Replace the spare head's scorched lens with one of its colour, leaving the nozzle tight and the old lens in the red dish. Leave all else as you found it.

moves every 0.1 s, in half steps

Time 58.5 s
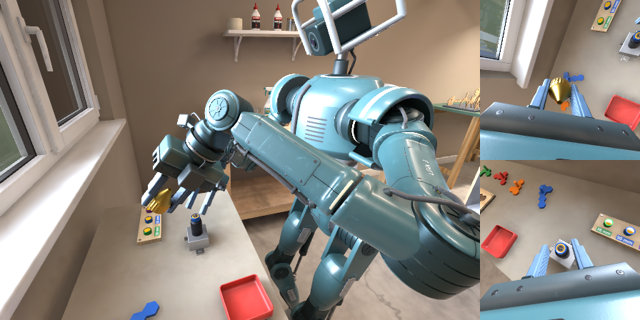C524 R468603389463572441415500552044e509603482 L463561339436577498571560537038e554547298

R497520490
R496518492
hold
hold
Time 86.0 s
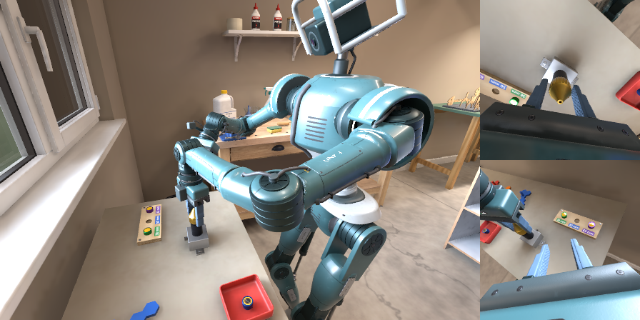C524 R457592429460568439416500554042e507578528 L468610391500600500559500419047e517556334

L500500500500390500500
L500500500500390500500
L499500502499392502500
L500500500499392502500
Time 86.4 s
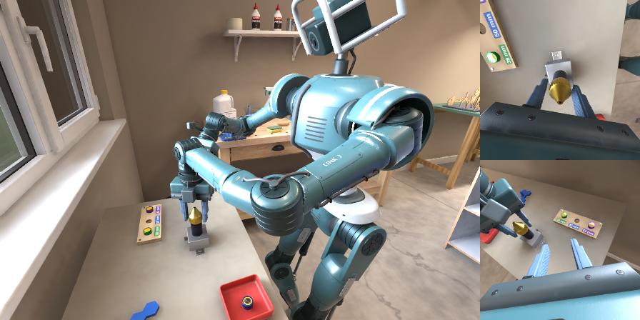C524 R457592429460568439416500554042e507578528 L468610391500600500600500500047e518559334

L500500500502398501500
L500500500500436500500
L500500500
L500500500500498500500
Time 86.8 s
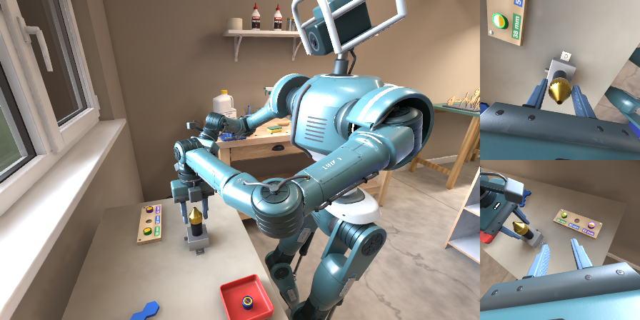C524 R457592429460568439416500554042e507578528 L468610391500600500593500538047e518561335

hold
L500500500500504500460
L500500500500526500460
L500500500500554500460
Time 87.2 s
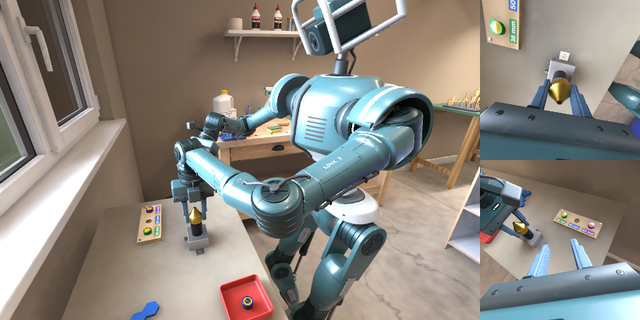C524 R457592429460568439416500554042e507578528 L468610391500600500597500524038e518560335

L500500500500582500490
L500500500501600498490
L500500500499608497490
L500500500499610497500
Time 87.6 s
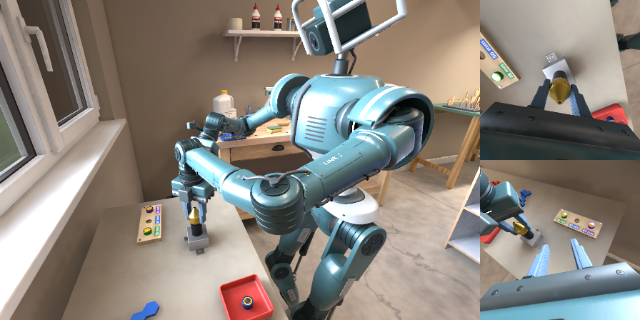C524 R457592429460568439416500554042e507578528 L468610391500600500587500451038e518557334

L498500499499610497500
L498500499499608497500
L498500499498608499500
L498500499498610499500
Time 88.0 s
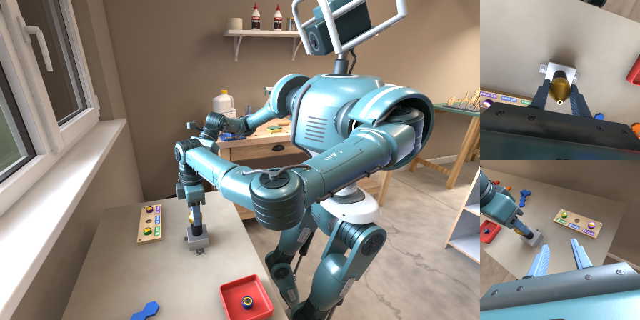C524 R457592429460568439416500554042e507578528 L468610391500600500522500402038e517555333

L498500499498610499500
L498500499498610499500
L498500499498608499500
L498500499498608499500
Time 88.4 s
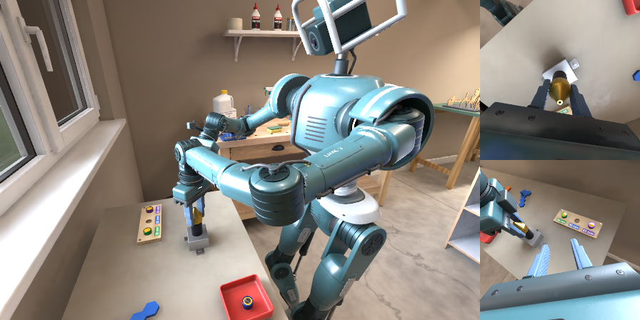C524 R457592429460568439416500554042e507578528 L468610391500600501443500418038e517552333

L498502499498610499500
L498502499498610499500
L500502500498608499500
L500502500498610499500
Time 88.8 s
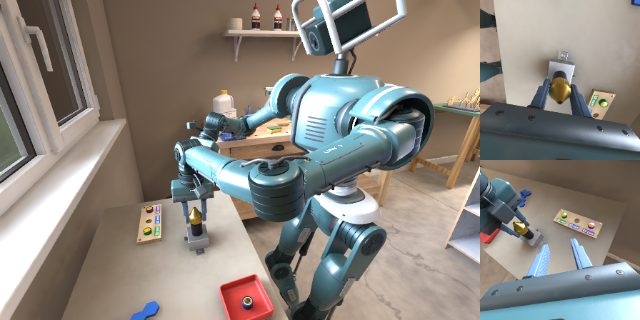C524 R457592429460568439416500554042e507578528 L468610391500600501401500487038e516550332

L500502500498610499500
L500502500499610497500
L500502500499610497500
L500502500499610497500
